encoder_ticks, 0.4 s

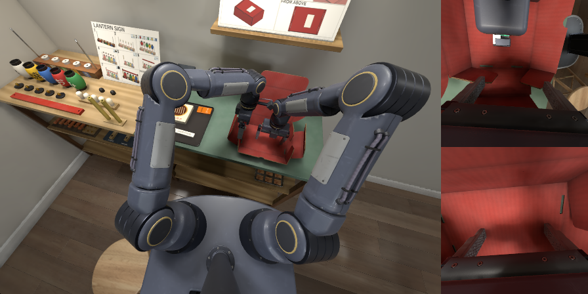R joints -7 42 -9 100 -22 41 29, 481 -200 15, 1 0 -100, -20 -98 0, 110. L joints -22 59 18 70 -30 74 -54, 488 -61 91, -11 3 -99, -97 23 12, 110. Torso joints 495. Base. Head 5 60. Camera 37 6 672, 50 4 -87, 9 -100 0
1963,2523,1944,3183,1800,2512,2379,110,1794,2721,2249,2842,1703,2891,1431,110,495,0,0,2048,2104,2730

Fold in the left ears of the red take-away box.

1967,2532,1943,3184,1799,2502,2379,110,1798,2737,2248,2825,1703,2890,1421,85,494,0,0,2048,2103,2729
